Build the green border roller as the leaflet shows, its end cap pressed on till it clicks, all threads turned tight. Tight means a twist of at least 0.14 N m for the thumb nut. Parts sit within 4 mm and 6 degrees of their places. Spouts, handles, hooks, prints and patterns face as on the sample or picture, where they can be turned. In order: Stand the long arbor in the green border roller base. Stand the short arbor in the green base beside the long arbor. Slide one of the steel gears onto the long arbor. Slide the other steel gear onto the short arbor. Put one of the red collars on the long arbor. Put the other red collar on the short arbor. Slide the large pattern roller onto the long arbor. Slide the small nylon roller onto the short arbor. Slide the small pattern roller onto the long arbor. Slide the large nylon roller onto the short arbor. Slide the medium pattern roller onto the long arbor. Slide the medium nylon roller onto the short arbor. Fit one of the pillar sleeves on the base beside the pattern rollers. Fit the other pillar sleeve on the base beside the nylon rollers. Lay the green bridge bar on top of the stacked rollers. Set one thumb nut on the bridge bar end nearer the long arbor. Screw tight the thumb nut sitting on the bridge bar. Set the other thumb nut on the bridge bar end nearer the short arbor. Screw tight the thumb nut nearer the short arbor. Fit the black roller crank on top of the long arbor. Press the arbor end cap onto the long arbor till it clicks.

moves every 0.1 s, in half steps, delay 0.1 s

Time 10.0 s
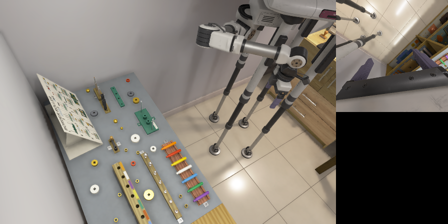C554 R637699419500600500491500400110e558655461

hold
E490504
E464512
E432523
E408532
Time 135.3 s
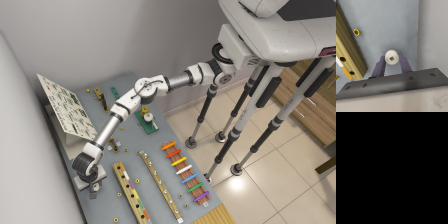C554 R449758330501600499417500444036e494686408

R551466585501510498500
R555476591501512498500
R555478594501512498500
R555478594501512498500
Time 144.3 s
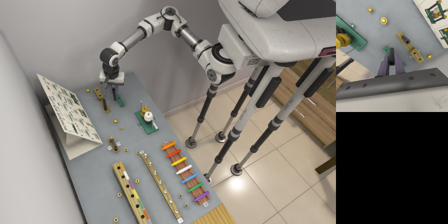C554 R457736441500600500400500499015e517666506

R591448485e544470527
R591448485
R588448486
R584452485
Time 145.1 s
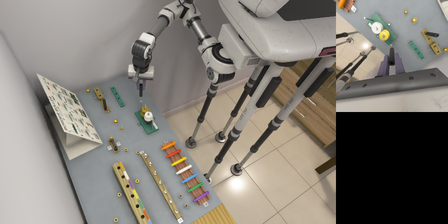C554 R490719436501600500400500499015e535654515

R501510498
R500506500
hold
hold
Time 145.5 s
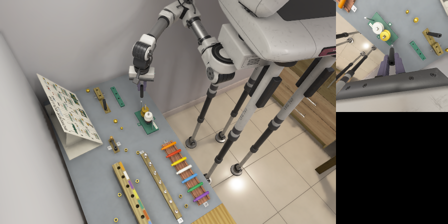C554 R490720436501600500400501499015e534655515

hold
R498514496
R496526491
R496528491
R498522496
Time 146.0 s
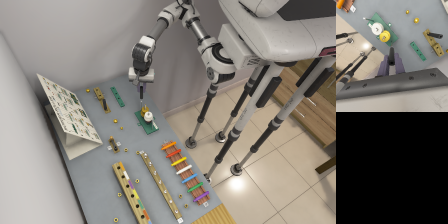C554 R490723435501600499400501499015e533656514

R500518500
R500514500
R500514500
R500514500
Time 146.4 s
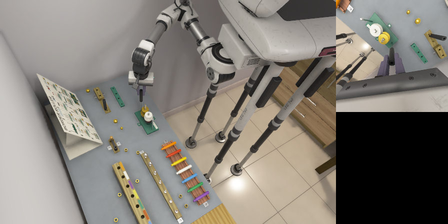C554 R489727434501600499400501499015e531657514

R500510500
hold
hold
hold
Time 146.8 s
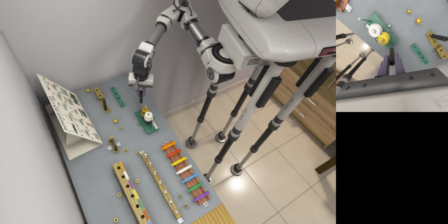C554 R489730434501600499400501499015e531658514

R500520500
R500542500
R500560500
R500570500
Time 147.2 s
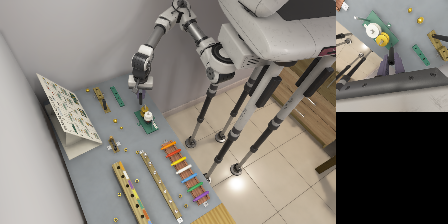C554 R489736434501600499400501499015e530660514

R500568500
R500560500
R500542500
R500524500
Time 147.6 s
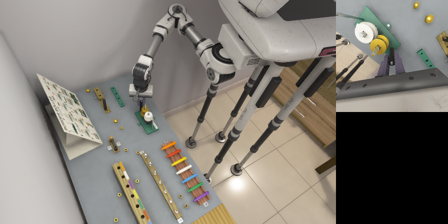C554 R489750434501600499400501499015e526668514

hold
R500502500
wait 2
R500500500500500500510
R500500500500500500509
hold
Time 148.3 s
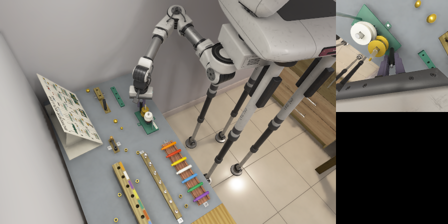C554 R489751434501600499400501499015e526669514

hold
hold
hold
hold
hold
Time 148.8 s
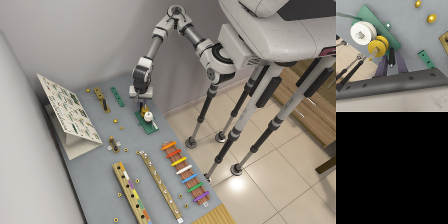C554 R489752434501600499400501499024e526669514

R500478500
R500452500
R500426500
R493410500500500500509
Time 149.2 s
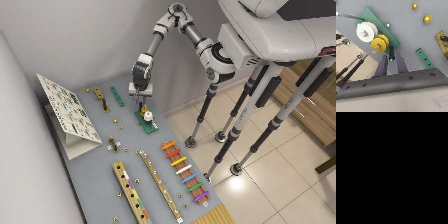C554 R489742434501600499400501499024e528664514

R464422502
R431448502
R409486503
R400514503
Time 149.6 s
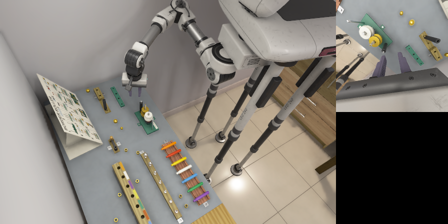C554 R476730435501600499400501499033e525660511

R397526503
R396528505
R397530503
R402530504
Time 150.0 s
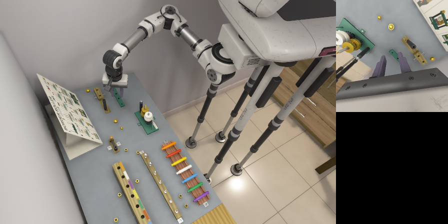C554 R454736435501600499400501499033e514666503

R422526504
R447520503
R471516501
R488516500
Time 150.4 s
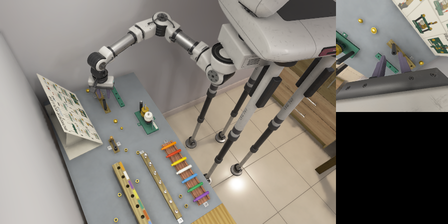C554 R442740436501600499400501499033e508669497

R496512500
hold
R500502500
hold
hold
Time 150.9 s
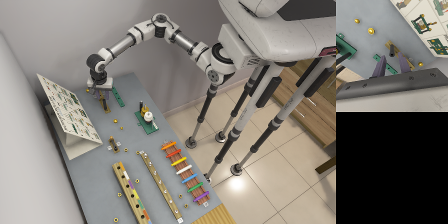C554 R441742436501600499400501499033e508671497

hold
R500518500
R499534502
R500542500
R500540500
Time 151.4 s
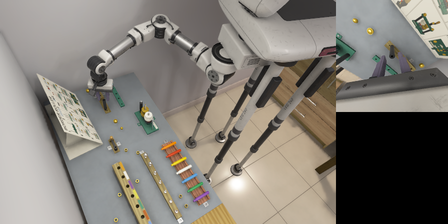C554 R441746436501600499400501499033e507673497

R500528500
R502518501500500500467
R500510500
R500506500
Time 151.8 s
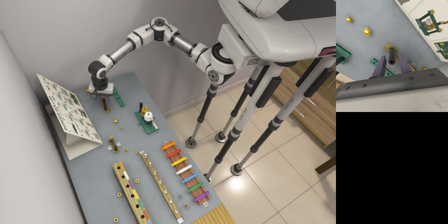C554 R441752436501600499400501499033e507676496

hold
hold
hold
hold
R500478500
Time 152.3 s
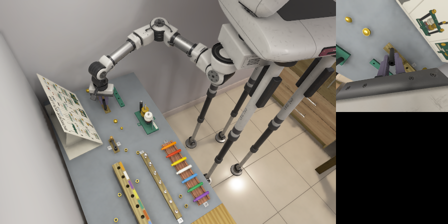C554 R441753436500600499400500499016e507676497

R503452499
R524432491
R549428481
R572440469
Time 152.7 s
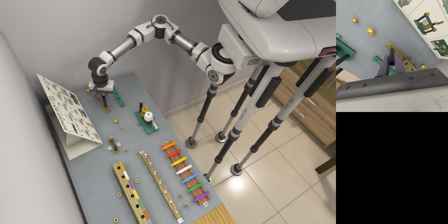C554 R443744435500600499400500499016e508671498

R588456462
R596464458
R598466459
R598464459
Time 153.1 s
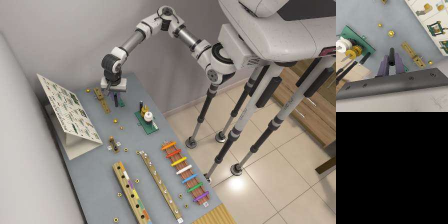C554 R461733428500600500400500499016e514663501

R596464458
R596464458
R598464459e507482497
R598466459e494510499
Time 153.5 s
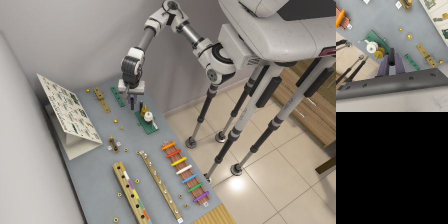C554 R482725419500600500400500499016e517655502

R592468460e488510493
R576476467
R555488475
R530502485
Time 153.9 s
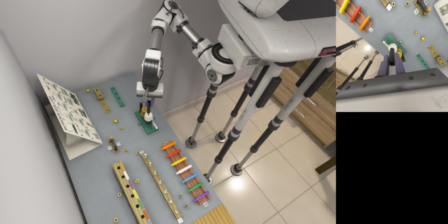C554 R502719411500600500400500499016e516655500

R510512495
R501512498
R498506499
hold
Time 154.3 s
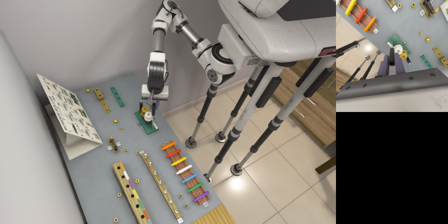C554 R506720409501600500400501499016e515654499

hold
hold
R500514496
R499526490
R499528490
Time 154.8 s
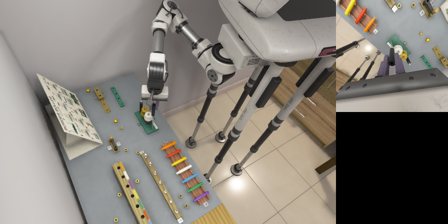C554 R506722409501600500400501499016e515655499

R500524496
R501518498
R500514500
R500514500
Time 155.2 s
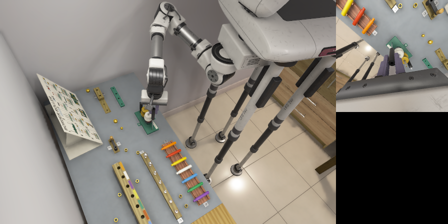C554 R506727407501600500400501499016e512657497

R500516500
hold
hold
R500502500
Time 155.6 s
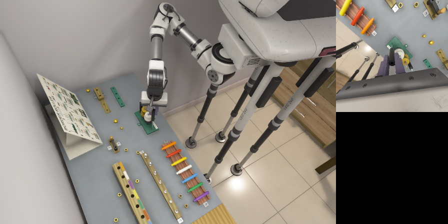C554 R506729407501600500400501499016e512658497

R499498502
hold
R499500502
R500504500
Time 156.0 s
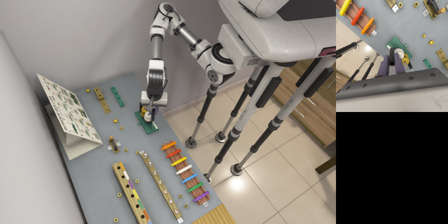C554 R506729408501600500400501499016e512658497

R500506500
R500506500
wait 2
R500502500
R500498500
hold
R500500500
R498504499
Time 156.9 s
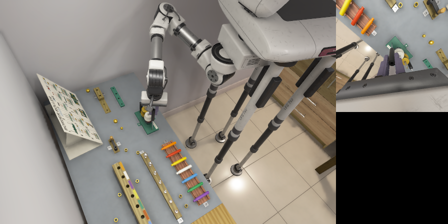C554 R506729408501600500400501499016e512658497

R499506497
R500506500
hold
hold
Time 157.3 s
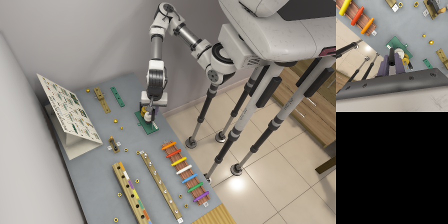C554 R506729408501600500400501499016e512658497

R501502498
R501498498
hold
R500500500
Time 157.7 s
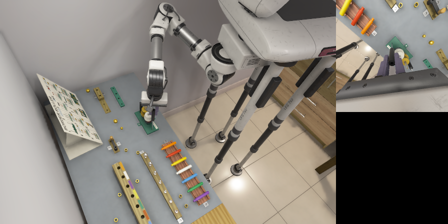C554 R506729407501600500400501499016e512658497

R498504499
R498506499
hold
R501502498
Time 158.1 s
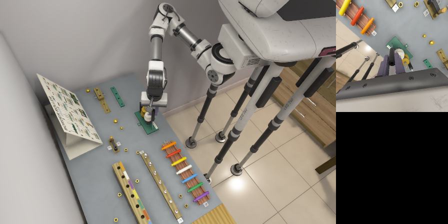C554 R506729407501600500400501499016e512658497

hold
hold
R500522500
R500544500
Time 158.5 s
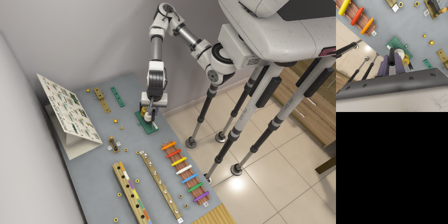C554 R506730407501600500400501499016e512658497

R500560500
R500568500
R500568500
R501560498
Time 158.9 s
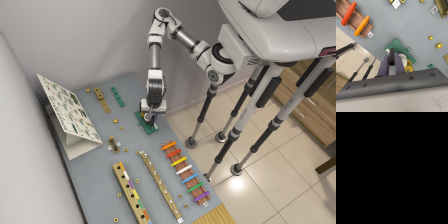C554 R506744407501600500400501499016e509663496

R499542497
R499524497
R499510497
hold
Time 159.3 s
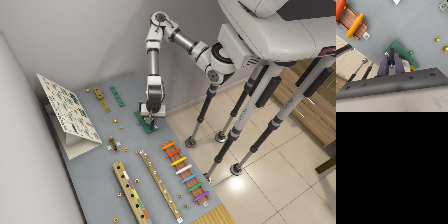C554 R506752407501600500400501499016e507668495

hold
R499500497500500500510
R499500497500500500509
hold
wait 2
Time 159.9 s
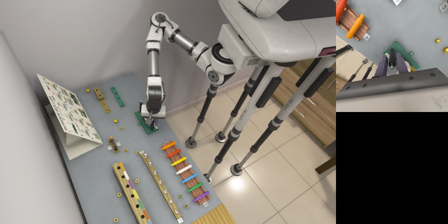C554 R506752407501600500400501499025e506668494

hold
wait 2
R502478501
R499452502
R499424502
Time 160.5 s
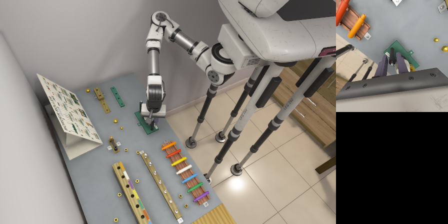C554 R506747407501600500400501499025e508665495

R494408506500498500516
R475418527500492500500
R451442550500486500500
R436478567500482500500
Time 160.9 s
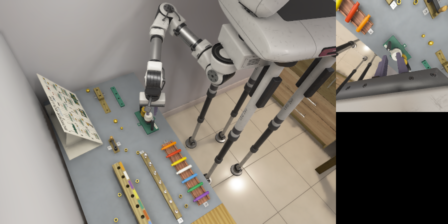C554 R502731411500600500400500495025e513659499

R428506573500480500500
R426518577501480498500
R425518578500480500500
R425518578502478501500
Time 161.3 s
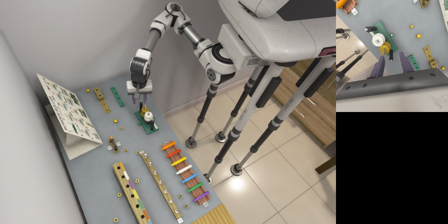C554 R486732427501600499402501480041e522663509

R426518577502478501500
R425518574500478500500
R426518577502478501500
R426522577502478501500
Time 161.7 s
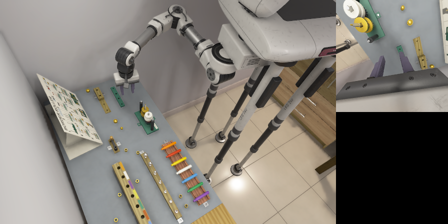C554 R468736446501600499407501462041e526669514

R429528571500480500500
R441552558500484500500
R459572541501488503500
R479572520e496548502
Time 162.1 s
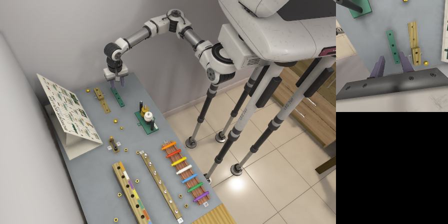C554 R455747459501600499413501451041e525676514

R494558506e496536500
R500538500
R501522498
R500510500
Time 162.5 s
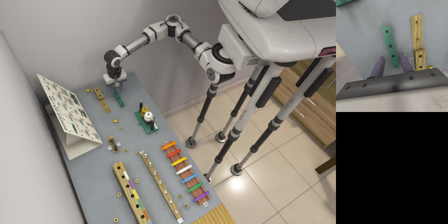C554 R454756459500600499413500450041e525682514

R500506500
hold
hold
hold
R500518500
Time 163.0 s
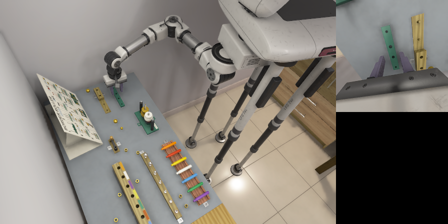C554 R454757459500600500413500450041e524682514

R500536500
R500540500
R500534500
R500524500
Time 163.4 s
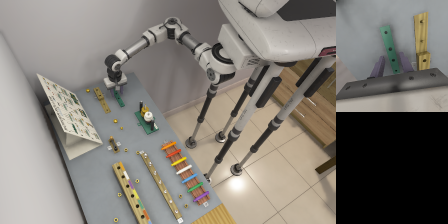C554 R454763459500600500413500451041e524685514

R500516500500500500460
R500510500
hold
R500502500
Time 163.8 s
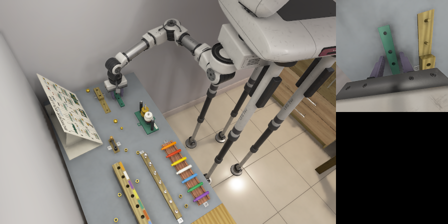C554 R454767459500600499413500451041e524687514

hold
hold
hold
hold
R500480500
